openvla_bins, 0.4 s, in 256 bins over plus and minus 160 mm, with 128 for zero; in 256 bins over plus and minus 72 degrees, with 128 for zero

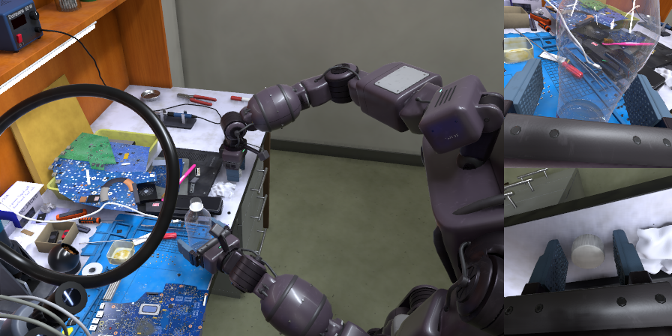R -51 12 1426, 3 79 61, -27 59 -76, 53. L -134 170 1110, -72 -42 55, 69 -44 57, 94. Camera 883, -1 -80 -60

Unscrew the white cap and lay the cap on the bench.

131 101 105 130 126 131 197 149 140 112 128 128 128 255
